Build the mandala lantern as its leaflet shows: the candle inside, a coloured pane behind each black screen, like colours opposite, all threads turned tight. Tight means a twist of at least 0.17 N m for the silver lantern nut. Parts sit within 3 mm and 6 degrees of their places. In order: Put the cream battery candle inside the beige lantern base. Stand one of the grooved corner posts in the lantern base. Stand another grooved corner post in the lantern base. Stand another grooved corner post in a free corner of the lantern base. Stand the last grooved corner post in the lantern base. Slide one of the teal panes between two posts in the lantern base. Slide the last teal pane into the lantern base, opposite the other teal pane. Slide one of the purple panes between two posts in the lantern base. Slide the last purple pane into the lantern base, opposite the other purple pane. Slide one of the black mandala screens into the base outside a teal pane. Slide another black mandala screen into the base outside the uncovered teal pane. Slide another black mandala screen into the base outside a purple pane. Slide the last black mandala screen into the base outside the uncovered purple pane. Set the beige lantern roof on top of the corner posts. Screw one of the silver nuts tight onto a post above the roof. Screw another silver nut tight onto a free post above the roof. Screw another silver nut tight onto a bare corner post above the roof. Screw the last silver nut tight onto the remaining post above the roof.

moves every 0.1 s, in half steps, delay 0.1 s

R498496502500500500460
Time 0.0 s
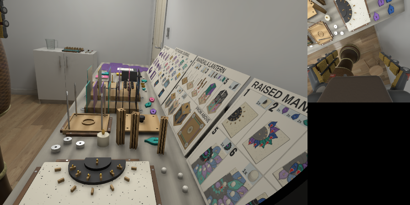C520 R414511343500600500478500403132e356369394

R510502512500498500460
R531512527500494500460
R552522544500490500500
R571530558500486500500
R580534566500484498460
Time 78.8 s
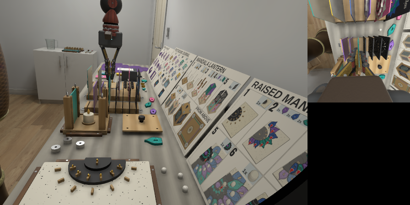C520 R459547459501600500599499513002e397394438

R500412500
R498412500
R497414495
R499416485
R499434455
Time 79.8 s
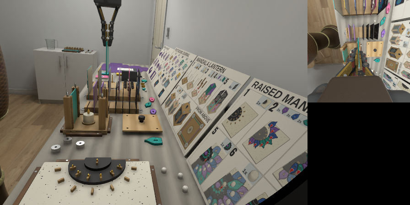C520 R460513439500600501599500513002e381375424

R501522418
R501540439498502498500
R499546465498504498500
R499536487
R496520499498498500500
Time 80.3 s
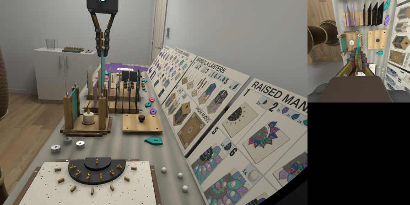C520 R461522419501600500599499511002e386379416

R496506501
R496500499500498500500
hold
hold
hold
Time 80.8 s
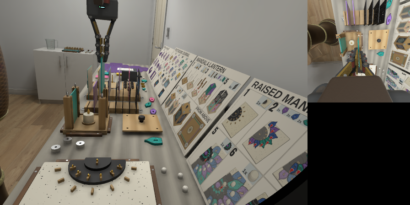C520 R461525420501600500599499513002e386380417

hold
R498504500
R498510500
R498510498
R498504498
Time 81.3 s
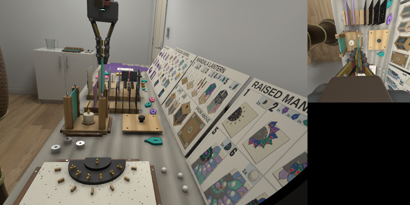C520 R461527420500600500599500513002e388381417

R497502497500500498500
R496502499
R496504499
R496506499
hold
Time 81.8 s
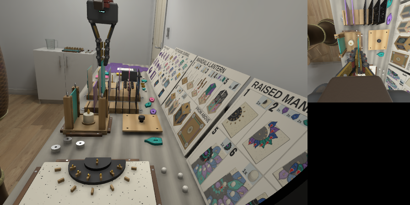C520 R461528420501600500599499513002e388381417

hold
R496500499
R496494499
hold
R497496497
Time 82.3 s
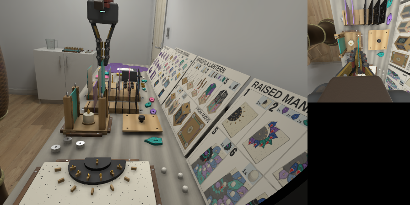C520 R461528420501600500599499513002e388381417

R497498497
R497500497
R496502499
R496506499
hold
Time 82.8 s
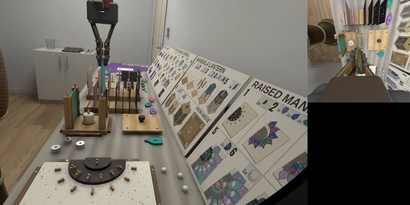C520 R461528420501600500599499513002e388381417

hold
R496500499
R496494499
hold
R497496497
R495498497
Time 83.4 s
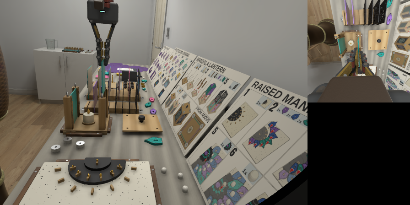C520 R461528420501600500599499513002e388381417

R497500497
R496502499
R498506500
hold
hold
